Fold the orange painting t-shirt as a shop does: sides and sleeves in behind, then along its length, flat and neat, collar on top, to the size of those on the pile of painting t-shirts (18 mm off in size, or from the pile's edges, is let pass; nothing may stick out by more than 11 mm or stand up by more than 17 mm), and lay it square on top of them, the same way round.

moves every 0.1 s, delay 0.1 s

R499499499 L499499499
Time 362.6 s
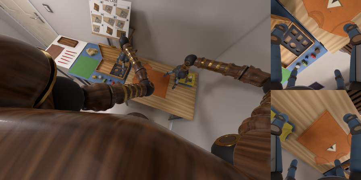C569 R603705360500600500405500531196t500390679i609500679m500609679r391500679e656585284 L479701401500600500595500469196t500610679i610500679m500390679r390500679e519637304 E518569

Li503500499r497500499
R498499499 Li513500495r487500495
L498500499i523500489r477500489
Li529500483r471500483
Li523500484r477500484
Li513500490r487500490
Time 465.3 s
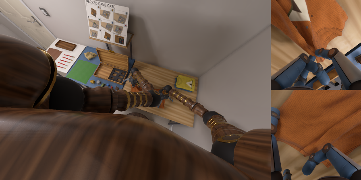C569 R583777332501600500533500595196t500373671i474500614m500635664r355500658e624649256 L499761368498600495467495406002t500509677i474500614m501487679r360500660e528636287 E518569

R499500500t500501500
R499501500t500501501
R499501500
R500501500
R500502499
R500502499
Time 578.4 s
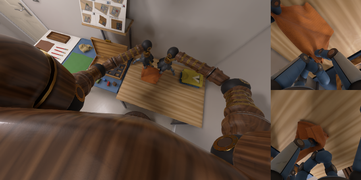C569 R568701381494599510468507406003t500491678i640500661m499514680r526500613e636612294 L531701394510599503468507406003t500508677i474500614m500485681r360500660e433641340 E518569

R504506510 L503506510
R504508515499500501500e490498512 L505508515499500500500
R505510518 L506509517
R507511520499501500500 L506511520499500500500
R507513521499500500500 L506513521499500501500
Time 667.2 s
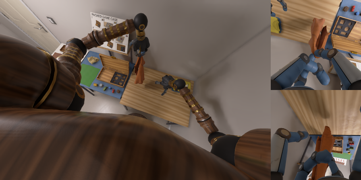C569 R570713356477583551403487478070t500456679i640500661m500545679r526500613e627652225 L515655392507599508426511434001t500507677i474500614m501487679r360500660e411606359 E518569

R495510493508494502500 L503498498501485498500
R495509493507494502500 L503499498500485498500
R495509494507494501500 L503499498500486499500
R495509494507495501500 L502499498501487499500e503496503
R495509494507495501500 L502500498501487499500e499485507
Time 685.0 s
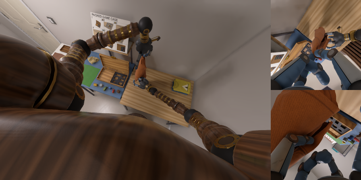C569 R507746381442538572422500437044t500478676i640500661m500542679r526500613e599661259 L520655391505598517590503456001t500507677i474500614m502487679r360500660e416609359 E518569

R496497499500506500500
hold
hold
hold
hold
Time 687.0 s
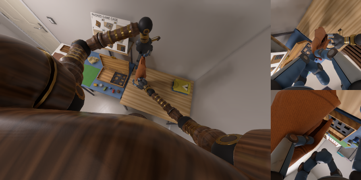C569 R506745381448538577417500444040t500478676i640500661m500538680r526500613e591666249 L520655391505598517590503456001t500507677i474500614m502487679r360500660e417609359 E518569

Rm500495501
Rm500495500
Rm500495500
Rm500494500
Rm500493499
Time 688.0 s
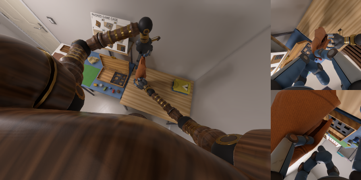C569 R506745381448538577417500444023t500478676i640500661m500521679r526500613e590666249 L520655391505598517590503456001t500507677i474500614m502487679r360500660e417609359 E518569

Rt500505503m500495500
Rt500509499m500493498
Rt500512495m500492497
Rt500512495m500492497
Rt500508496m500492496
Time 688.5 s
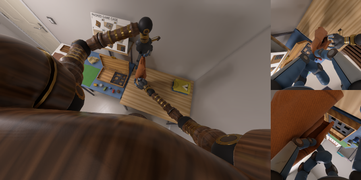C569 R506745381448538577417500444003t500491677i640500661m500513678r526500613e591666249 L520655391505598517590503456001t500507677i474500614m502487679r360500660e417609359 E518569

Rm500491496
hold
hold
hold
Rt500506496
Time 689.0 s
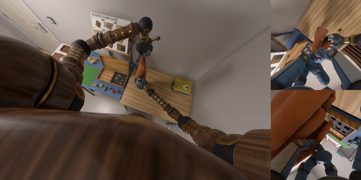C569 R506745381448538577417500444000t500492677i640500661m500512679r526500613e591666249 L520655391505598517590503456001t500507677i474500614m502487679r360500660e417609359 E518569

hold
hold
hold
hold
hold
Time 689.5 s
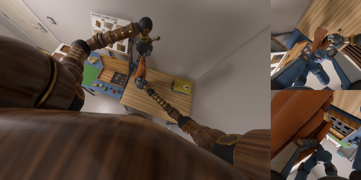C569 R506745381448538577417500444000t500492677i640500661m500512678r526500613e591666249 L520655391505598517590503456001t500507677i474500614m502487679r360500660e417609359 E518569

hold
hold
B496503500
B485511500
B472520500
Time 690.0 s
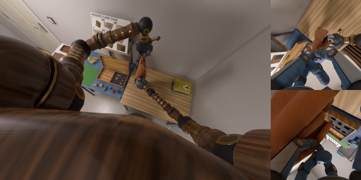C569 R506745381448538577417500444000t500492677i640500661m500512678r526500613e590666249 L520655391505598517590503456001t500507677i474500614m502487679r360500660e416609359 E518569

B463527499
B461528500
B466525500
B476517500
B490508500
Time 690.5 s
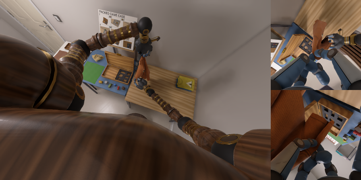C569 R507744381448538577417500444000t500492677i640500661m500512678r526500613e592667250 L520654391506598517590503456001t500507677i474500614m502487679r360500660e418609361 E518569

R510503505500500501500
hold
hold
hold
hold
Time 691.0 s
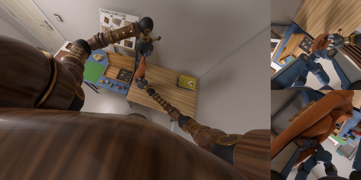C569 R506745381448537577417500444000t500492677i640500661m500512678r526500613e589666248 L520656391505599516590503456001t500507677i474500614m502487679r360500660e416609358 E518569

hold
hold
hold
hold
R503500500 L504500500
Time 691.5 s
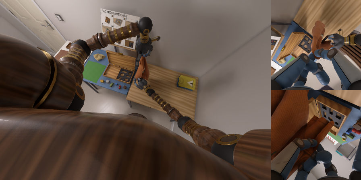C569 R507744382448537577417500444000t500492677i640500661m500512678r526500613e592667250 L520654391506598517590502456001t500507677i474500614m502487679r360500660e418609361 E518569

R502498498 L501498498500501500500
R502497495 L498497496500502500500
R504497494499499499500 L497497496501504501500
R507497495499499498500 L497497497501505501500
R509497496499499498500 L498498499500506501500
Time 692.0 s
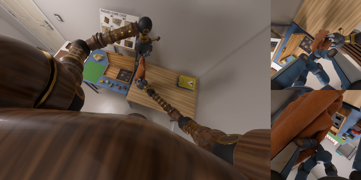C569 R507744380448538576417500444000t500492677i640500661m500512678r526500613e592666248 L519654390505598517588503453001t500507677i474500614m502487679r360500660e416608359 E518569

R509497495 L499499500499506501500
R511497496498499499500 L500498500500506501500
R511497495498498498500 L500498499500507501500
R511497494498498498500 L499498497500508501500
R512496493499498498500 L497498497500508501500
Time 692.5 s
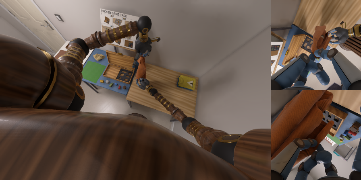C569 R512743378448542574419501442000t500492677i640500661m500512678r526500613e598665247 L518654391505599516582505443001t500507677i474500614m501487679r360500660e415607360 E518569

R512495493499498498500 L497498497500509501500e496492502
R512496493498498498500 L497498497500509501500
R513496493497498498500 L497498498500509501500
R514495493497498497500 L497498498500510501500
R515494493498498497500 L497498497500511502500
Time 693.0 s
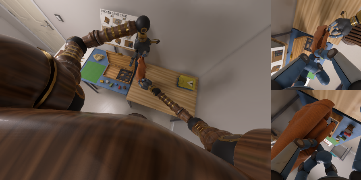C569 R519742375447547571421502439000t500492677i640500661m500512678r526500613e606662247 L517654391506599515571506430001t500507677i474500614m501487679r360500660e412604360 E518569

R515494492498498497500 L497499496500511502500
R515494492498498498500 L497499496500511502500
R515493491498497498500 L497499496500511502500e497492503
R516493491497497497500 L496499496500512502500
R516493491497497497500 L496499497499513502500
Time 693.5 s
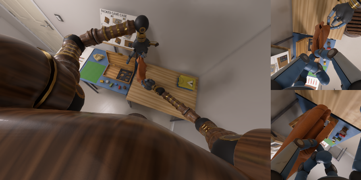C569 R527739372447553567423504436000t500492677i640500661m500512679r526500613e617657246 L515653389506599514554508416001t500507677i474500614m501487679r360500660e410601361 E518569

R516492491497497497500e520486504 L496500497499513501500
R517492491497498497500e519486503 L496500496500513501500
R517492490497498496500 L496500494500513502500
R517491490497497496500 L496501494500513502500
R517490490497497497500 L496501495500514502500
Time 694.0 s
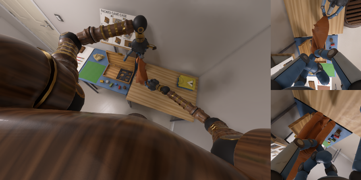C569 R536735367449560561426505433000t500492677i640500661m499512679r526500613e628650246 L512654388506599511531509405001t500507677i474500614m501487679r360500660e407598361 E518569

R517490490497497497500 L497501495500514502500
R517490490497497496500 L497502494500514502500e499493502
R517489490497497496500 L496502494500514502500e498492502
R517489489496497496500 L495502494500515502500e499492502
R517489489496497497500 L496502493499515502500
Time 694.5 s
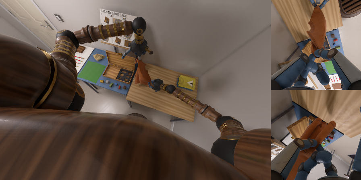C569 R546730362450567555430506429000t500492677i640500661m499512679r526500613e639640247 L510655386505599510504510401001t500507677i474500614m501487679r360500660e404595361 E518569

R516488489497497497500 L496503493499515502500
R516488490497496496500e519475511 L497504493500515503500
R516488489496496496500e518474512 L497503492500515503500
R516487489496497496500e518472512 L497503492500515502500
R516487489497497496500e517472512 L497504492500515502500
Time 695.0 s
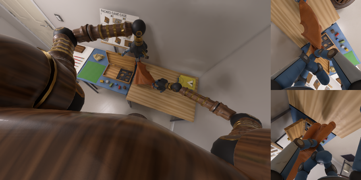C569 R556724356452574548435506425000t500492677i640500661m499512679r526500613e650627250 L509657382503600508474509404001t500507677i474500614m500487679r360500660e403592362 E518569

R515487489497497496500e516472512 L497505492500516501500
R515486489496497496500e514471512 L497505492499516501500
R515486489496497496500 L496505492499515501500
R514486490497497497500 L497505491499515501500
R514487490497497497500 L498505491500515500500
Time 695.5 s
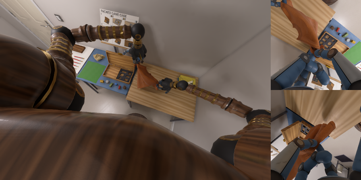C569 R565718350456580540439506421000t500492677i640500661m499512679r526500613e658614253 L507661379502600507447507416001t500507677i474500614m500487679r360500660e402590361 E518569

R514486490496497496500 L498505491500515500500
R514486489496497496500 L498505491499515501500e500495502
R512486489496497496500 L498506491499515501500
R512486490496497496500 L498506491500515501500
R512485490497497496500 L498506490500514501500
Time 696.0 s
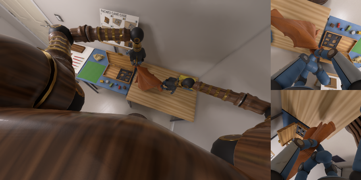C569 R573710345460586533444505418000t500492677i640500661m499512679r526500613e664599257 L506664374503600505424505435001t500507677i474500614m500487679r360500660e400588361 E518569

R511486490497497497500 L499506490499514501500
R510486490497497497500 L499506491499514500500
R510486490497497496500 L499506491500514500500
R510486491497497496500 L499506491500513501500
R510486491497497497500 L500506490499513501500e505496504
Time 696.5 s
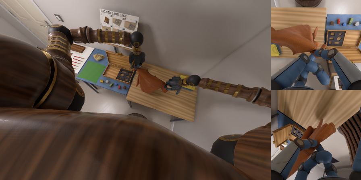C569 R579703340465590526448504414000t500492677i640500661m499512679r526500613e667585259 L506668370503600504409504458001t500507677i474500614m500487679r360500660e400588361 E518569

R510487491497497497500 L500506491499513501500e505495504
R508487491497498497500 L500506491500512501500
R507487492497498497500 L500506490500512500500
R507488492497498497500 L501506490500512500500
R506488492497498497500 L500505491499511501500
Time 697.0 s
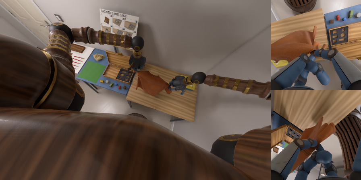C569 R585696336469593520452503412000t500492677i640500661m499512679r526500613e669572261 L506672365502600502402502481001t500507677i474500614m500487679r360500660e402587362 E518569

R506488493497498497500 L500505491499511501500
R506488493497498497500 L501505492500510500500
R505489493498498498500 L501505492500510500500
R505489493498498498500 L500505492500510501500
R504489493498498498500 L500505492500509501500
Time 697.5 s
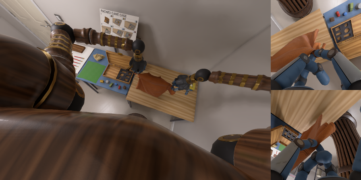C569 R589690332473595514456501410000t500492677i640500661m499512679r526500613e669563262 L508675361501600501400501502001t500507677i474500614m499487679r360500660e404587363 E518569

R504490494498498498500 L501505492499508500500
R504491494498498498500 L501504493499508500500
R503492494498498498500 L500504494500508500500e506497503
R503492495498499498500 L500504494500507500500
R502492495498499498500 L500503494500506500500
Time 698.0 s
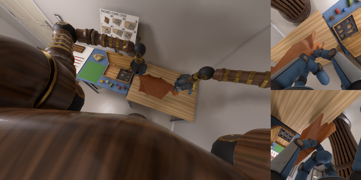C569 R592685329477597510459499409000t500492677i640500661m499512679r526500613e669556263 L508678357500600500402500519001t500507677i474500614m499487679r360500660e406586364 E518569

R502493495499499498500 L501502494500506500500
R502493496499499498500 L500502494500505501500
R502494496 L500503495500505501500
R501495497499499499500 L500502496500504500500
R500497498
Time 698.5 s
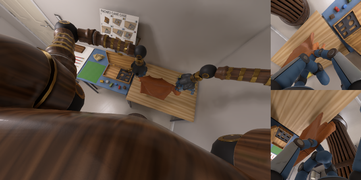C569 R594681327479598507460498408000t500492677i640500661m499512679r526500613e669551263 L509680355499600500404499529001t500507677i474500614m499487679r360500660e409586365 E518569

hold
hold
hold
hold
R498499499 L498500498
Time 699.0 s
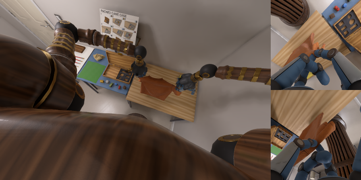C569 R594681327480598506461498408000t500492677i640500661m499512679r526500613e669550264 L509680354500600500405500531001t500507677i474500614m499487679r360500660e409586365 E518569

R497499499 L497500498
hold
hold
hold
hold
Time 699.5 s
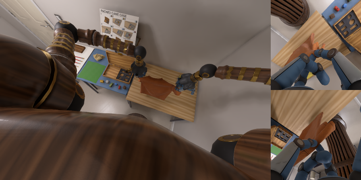C569 R593681327480598506461498408000t500492677i640500661m499512679r526500613e668551264 L509681354500600500405500531001t500507677i474500614m499487679r360500660e408587365 E518569

hold
hold
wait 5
Re499502501 Le501500502
L499499499
Re499502500 L499498499e501503501
